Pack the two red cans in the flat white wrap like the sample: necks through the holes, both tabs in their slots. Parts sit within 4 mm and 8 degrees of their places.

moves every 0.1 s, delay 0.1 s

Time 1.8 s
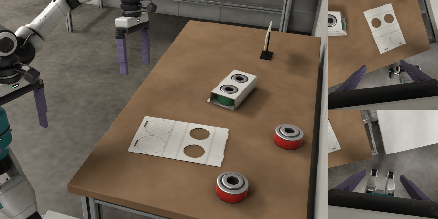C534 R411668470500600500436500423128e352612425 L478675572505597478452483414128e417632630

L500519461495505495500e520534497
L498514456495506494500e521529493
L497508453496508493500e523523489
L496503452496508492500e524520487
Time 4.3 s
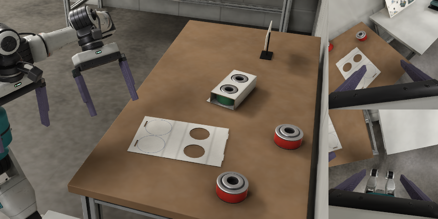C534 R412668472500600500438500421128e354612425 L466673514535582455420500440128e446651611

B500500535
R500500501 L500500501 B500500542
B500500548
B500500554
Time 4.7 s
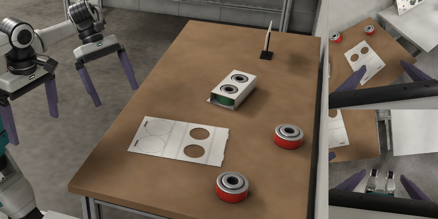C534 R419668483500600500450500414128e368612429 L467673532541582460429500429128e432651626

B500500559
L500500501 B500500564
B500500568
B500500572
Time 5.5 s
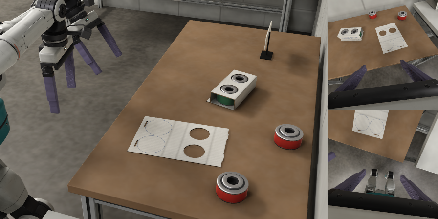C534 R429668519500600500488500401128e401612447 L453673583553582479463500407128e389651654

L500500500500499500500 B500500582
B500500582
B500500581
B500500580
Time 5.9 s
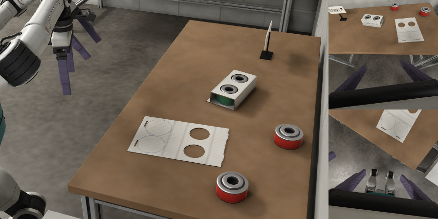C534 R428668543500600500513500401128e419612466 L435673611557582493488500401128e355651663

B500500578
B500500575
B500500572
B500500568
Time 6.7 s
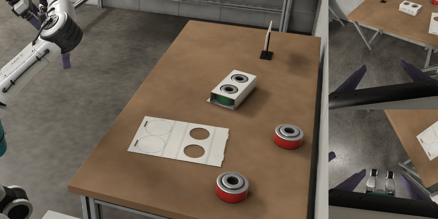C534 R412668579500600500553500415128e436612507 L391673644555582518531500405128e294651658

L501500500 B500500540
R500500499 B500500534
B500500527
B500500520
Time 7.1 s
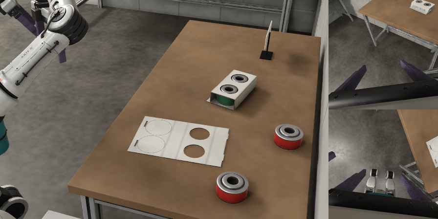C534 R405668588500600500564500423128e438612522 L375673650552582525542500409128e275651650

B500500512
R501500500 L501500499500501500500 B501500505
B508500505
B521500511
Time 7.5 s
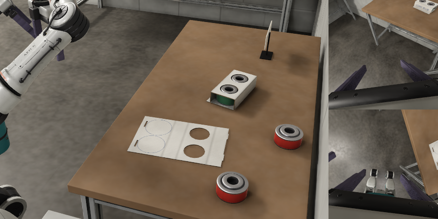C534 R404668591500600500566500425128e439612525 L373673651552582526544500410128e273651650

R501501501 B536501518
B548501523
B554501526
L500501501 B553501526
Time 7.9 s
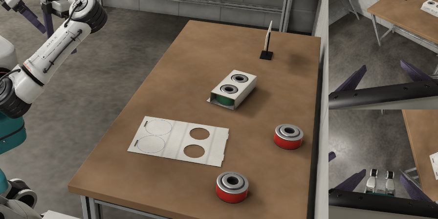C534 R413668605500600500570500428128e449612539 L378673664550582529549500413128e277651655

B545501523
B533501517
B518500509
B505500501
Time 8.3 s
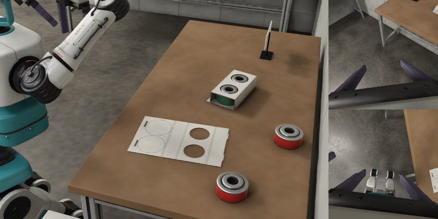C534 R421668623500600500574500433128e462613560 L383673680548582531554500416128e283651665

L500498498 B502500492
B505500482
B511500473
B516500465
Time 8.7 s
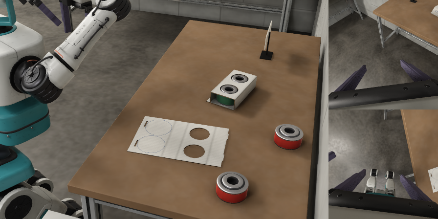C534 R425668622500600500572500430128e464612560 L389673680549582530551500414128e287651668

R501500500 L501500500 B519499457
B522499449
R501500499 B525499442
L501501500 B527498437
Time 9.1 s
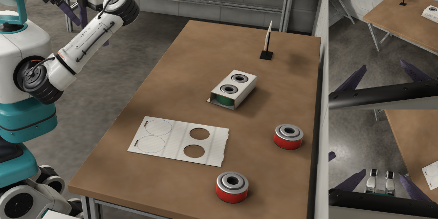C534 R441668618500600500561500421128e470613552 L413673681553582523539500408128e309651682

B529498432
L501500499 B531498427
B533498423
B533498422
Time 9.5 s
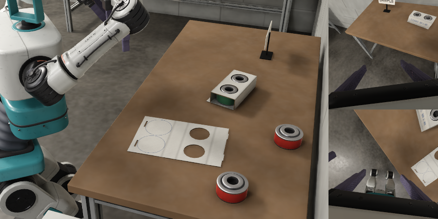C534 R466668607500600500540500408128e479613533 L455673674557582509515500401128e359651702

B533497421
R500500499 B534497420
B534498421
B532498423
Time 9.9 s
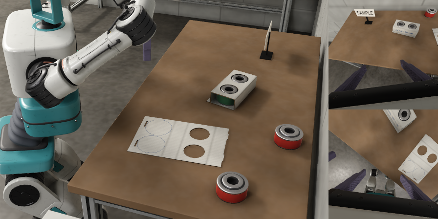C534 R486668591500600500519500402128e483613519 L490673660557582496493500400128e396651708

B531498426
B529498430
B527498436
B525498441
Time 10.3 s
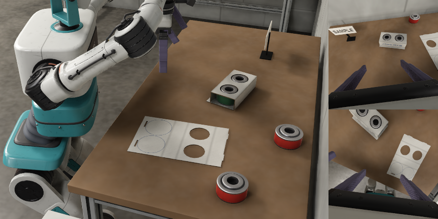C534 R502668572500600500497500400128e483613502 L521673637555582484471500404128e441651705

L499499500 B522499448
B519500455
R499500501 B516500463
L499500501 B512499471
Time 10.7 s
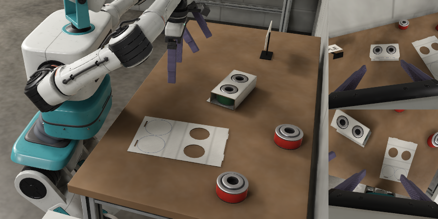C534 R511668555500600500480500402128e480613488 L541673617552582475456500410128e478651695

R500500501 B508499480
L499499501 B505500489
hold
hold
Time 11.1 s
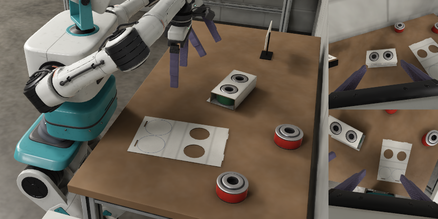C534 R513668551500600500476500403128e479613485 L545673611551582473452500412128e485651692

hold
hold
hold
R505503487501507501500 L509503487
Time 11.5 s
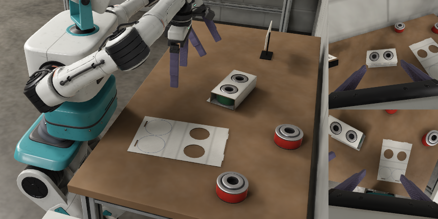C534 R513668551500600500476500403128e479613485 L544673612551582473452500412128e485651692

R511507474502515501500 L517505475
R514509468503517502500 L521507469
R513508469503517502500 L520507470
R513507471503517501500 L520506471
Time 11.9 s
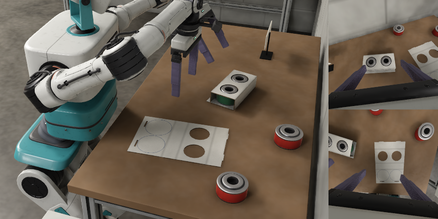C534 R518671539498600504454503411128e477616475 L553676599550582473452500412128e498650683

R513508470502517501497 L520505471500500500497
R513508470502517502500 L520506471
R513507470503517502496e491505483 L520506471499501499496
R513507470503517501500 L520506470e518499477
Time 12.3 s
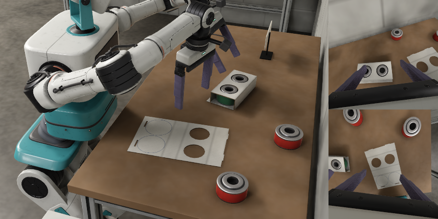C534 R523674527497600508435505424124e475619468 L560678588550582473452500412124e506650675

R513507470502517501500 L520506470e518497474
R513508470502517502500 L520506471
R513508470502517502500 L520507471
R513508470502516501500 L520506471
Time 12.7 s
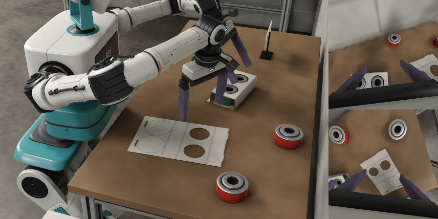C534 R529678514497599513417505444124e471622461 L569681575550582472452500413124e515650663

R513507470502516501497 L520505471500500500497
R513508470503517502500 L520506471
R514508470503517502500 L520506470
R514508470502517501500 L520506470
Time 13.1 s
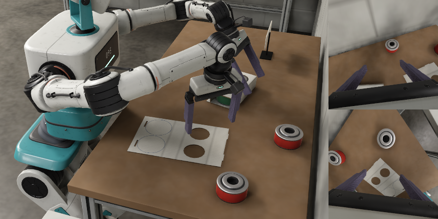C534 R534681500499598518405505468124e469626456 L578684562549582473452500413121e521650650

R513507470502517501500 L520506471
R513507470502517501500 L520506471
R514508470502517501500 L520506471
R514508470502517501500 L520506471e503499467
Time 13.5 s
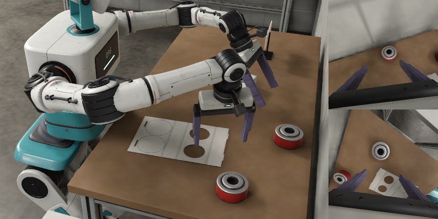C534 R540684487502598522400503494121e468629453 L587686549549582473452500413121e524651635

R514508470502517501497 L520506471499501499497e502497466
R514507470503517501500 L520505470
R513507472502515502500e505503503 L518505472
R508504483501509501500 L511503483500500499500
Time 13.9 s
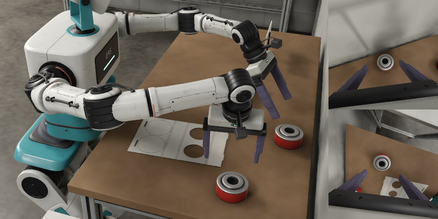C534 R546688473505597525402500520118e468633452 L596689535549582472451500413118e525650619

hold
R500500500 L501499501
R500500500
hold
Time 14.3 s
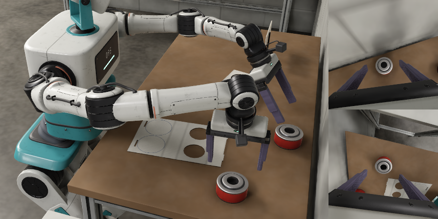C534 R548689471506597525403500525118e469633452 L598690533550582472451500413118e524650614

hold
hold
R501519502 L504518498
R502537504 L509535495
R502544504 L511541494
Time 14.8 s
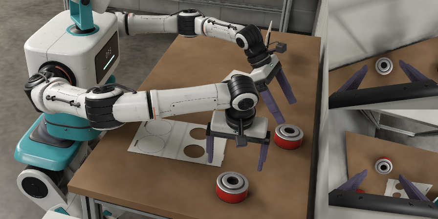C534 R548694471506597525403500525118e469636451 L599695532550582472451500413118e524654612

R501539504 L509537495
R500532504 L506531497
R501526503 L505524497
R501518502 L504516498
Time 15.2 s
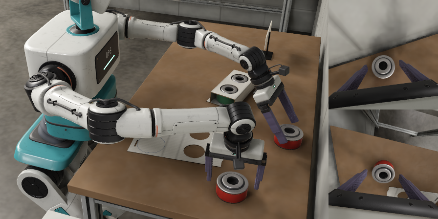C534 R548709473506597525403500525118e469641450 L602709530550582472451500413118e524660609

R500511501 L503510499
R500505501 L501504499
hold
L500500500
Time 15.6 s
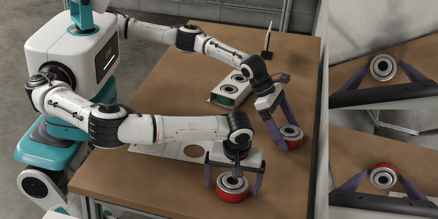C534 R549715474506597525403500525118e470644450 L603714529550582472451500413118e523662608

R500499500500500500460 L500500501500500500460
R500499500500500500460 L500500500500500500460
R500500500500500500460 L500500500500500500460
hold
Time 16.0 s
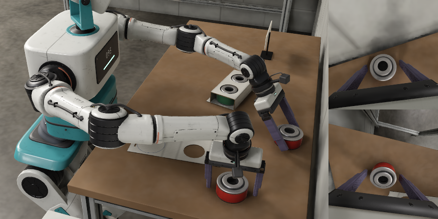C534 R549714474506597525403500525118e470644449 L604714530550582472451500413116e523662608

L500500500500500500465
R500500500500500500469
hold
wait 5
R497484503 L494480501500502500500
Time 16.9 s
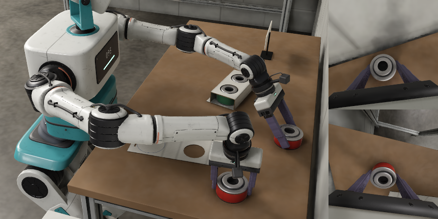C534 R549714474506597525403500525086e470644449 L603714529550582472451500413086e523662608

R493469507 L485462502500505500500e504481518
R485470513 L469467504500511500500e505486532
R477482520e484486491 L455486506500516501500e504498543
R473491524e482488490 L449497507500518501500e501504544
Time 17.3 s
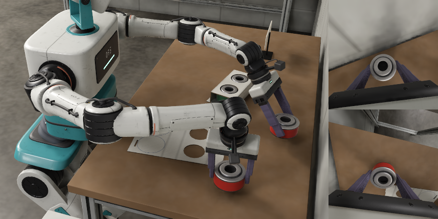C534 R545705477507597525403501525086e466639448 L596702530548581467443500418086e525657616

R471493527 L447498507500519501500e499503539
R470496528 L446498507500519501500
R470497528 L447498507500519501500
R470497528 L447498507501519501500
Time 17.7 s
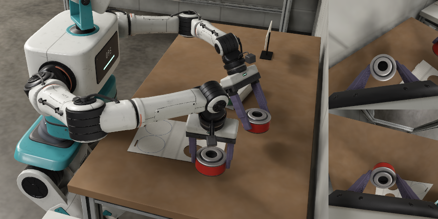C534 R531702490507597524403501525086e457635443 L570701534536581454421500439086e524660637

R469497528 L447499507501519501500
R469497527 L447498507500519501500
R470497528 L446498508500519501500
R470497528e494492500 L446498508500519501500e494500518
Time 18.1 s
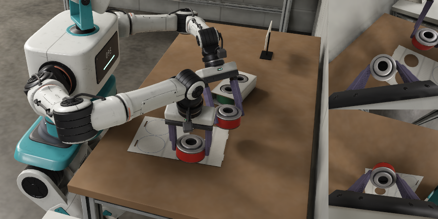C534 R519701501507597525403501525086e453634441 L550700537524582447408501460086e522661645

R470498528e495490501 L447498508500519501500e494499516
R470497528 L446498508500519501500e495500512
R470498528 L446498508501519501500
R471500527 L446498509500519501500
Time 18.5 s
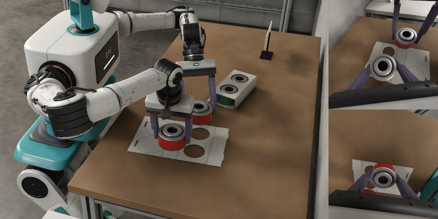C534 R506699513507597525403501525086e451630441 L527699541508582443401501488086e520661653

R473502525 L447499509500519501500
R476507522 L449503509500519500500
R480511518 L454509508500517500500
R488517511 L472519504500510501500
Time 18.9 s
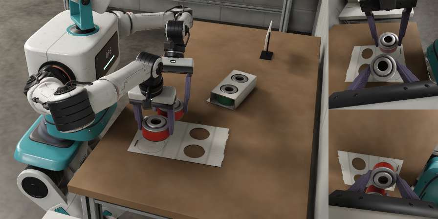C534 R493702525507597525403500525086e453627444 L501699546490582443402501519086e518664656

R496520504e505503501 L490525501
R500513500 L499517500
hold
hold
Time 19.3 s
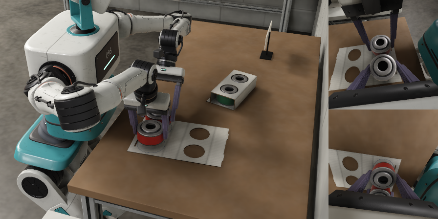C534 R491708527506597525403500525086e454628444 L496707547486582444403500525086e517668657

hold
R501509500 L500508500
R501516500 L500516500e498504502
R500515500 L500515500
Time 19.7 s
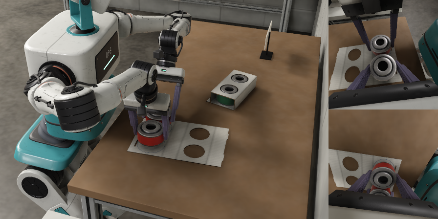C534 R491709527506597525403500525086e455629444 L496708547486582444403500525086e517669657

R500509500500500500520 L500509500500500500520
R500504500 L500505500
hold
hold
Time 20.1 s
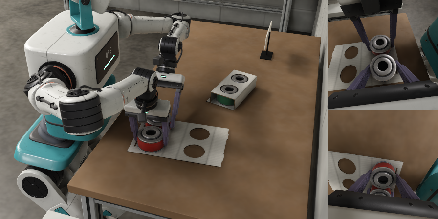C534 R491714527506597525403500525086e456631444 L496713547486582444403500525086e516670658

hold
R500500500
hold
hold
R502478500500500500496 L502497509495500501500
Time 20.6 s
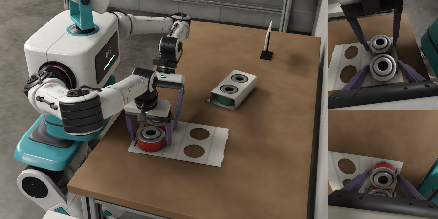C534 R491714527506597525403500525106e456631444 L496713547486582444403500525106e516670658

R507458500499500500460 L505495519490500502495
R523464501497499500460e507483513 L505495522488500503500
R541482501495497501460e524487522 L504497519489500503484
R550495501494497502460e533493527 L505500515491500502500
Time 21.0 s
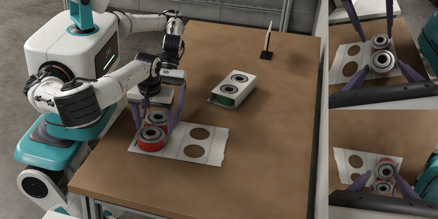C534 R496701527506597523403501524080e456626446 L497711553484574435403500525103e508672671

R552501501494497501460e534499529 L504501513492500502489
R553503500494497501460e533501531 L502502509494500502500
R553503500494497501460 L501503505497500501493
R553503500493496500471 L501504502
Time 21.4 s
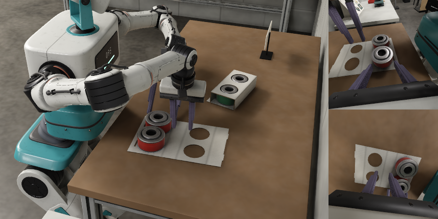C534 R519700527502599515402499519029e471624459 L499712559481565426403500525079e497672682

R553503501493496500500 L500505500499500500496
R553503501494497500500 L499505499
R551506500494497499500 L500506500
R542516499495498499500 L500507500
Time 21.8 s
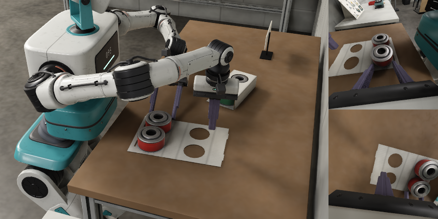C534 R542701528499600506401499514000e485629476 L499714559481564425403500524068e496673683

R532527499496498499500 L500508500
R519530498 L500512501
R509526499 L500514502
R504515499 L500515503
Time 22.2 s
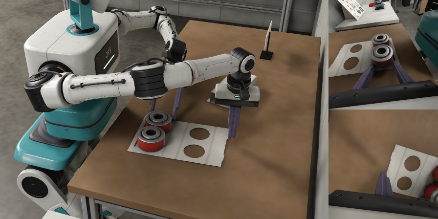C534 R555711527499600500401499511000e492637488 L499714558481562424403500524068e496673683

R502506500
L500515503
hold
R501500499
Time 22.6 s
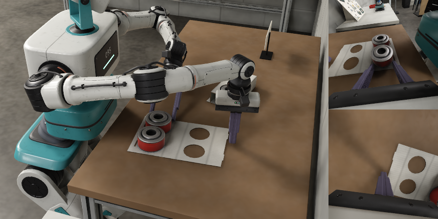C534 R556715527500600500401500511000e493639488 L499714558481561423403500524068e495673683

hold
hold
R502501499
hold
hold
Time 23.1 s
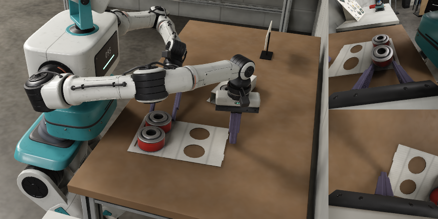C534 R556715527500600500401500511000e493639488 L499714558481561423403500524068e495674683

hold
R499506501
R498511501
R497509501
R496503501
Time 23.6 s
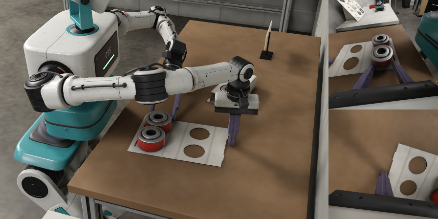C534 R556717527500600500401500511000e493640488 L499714558481561423403500524068e495674683

R493502502
R493502502e497494496
R495499502505500500500
R497497502510500499500
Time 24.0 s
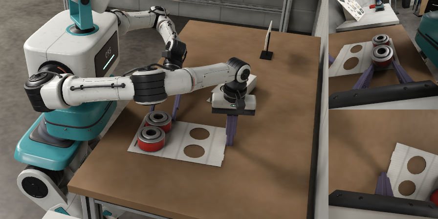C534 R554717528501600501401501511000e491638484 L499714558481561423403500524068e495674683

R497494502514500498500
R497492502517499497500
R496490503518499497500
R495488503518499497500
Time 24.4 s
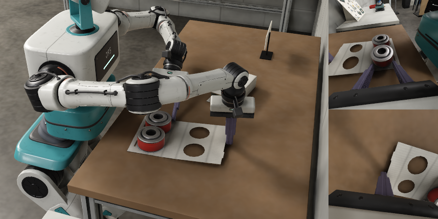C534 R554715528506598519401504512000e487639474 L499714558481561423403500524068e495674683

R494485504518499497500
R493482504518500498500
R489477506514506502500
R486473508508511506500
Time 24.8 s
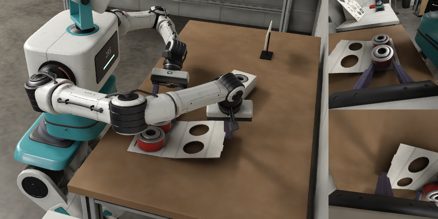C534 R553708528513589544401507514000e480644460 L499714558481561423403500524068e495674683

R481468509500511508500
R476465509494508508500e495467507
R468466511489504507500
R462467512486501506500
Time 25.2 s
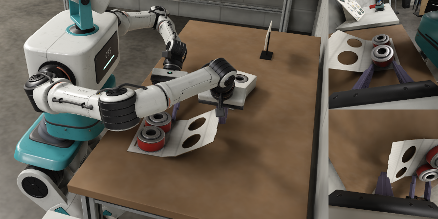C534 R546694530513589543405499530000e475635458 L499714558481561423403500524068e495674683

R457471512485500506500
R455476512485500505540
R453482512484499505540
R456489511485498505540e494471522
